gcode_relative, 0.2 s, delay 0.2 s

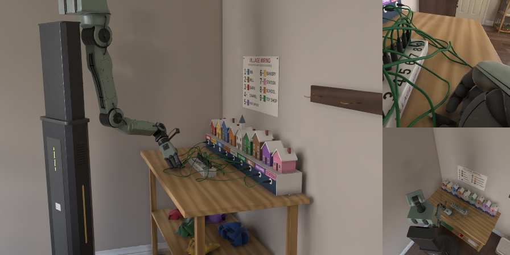R 476 -156 0, 34 -32 -88, -68 -73 0, 11, tips 22 35 129, 24 78 130, 8 52 90, -13 49 80. Base. Camera -1096 -1793 613, 70 69 -17, 70 -71 -2

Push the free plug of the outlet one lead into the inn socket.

G91 G1 X0.2 Y0.0 Z-1.0 A0.0 B0.0 C0.0 S8.3
M100 (thumb) 0.0 3.8 0.6
M100 (index) -0.2 -3.5 -0.7
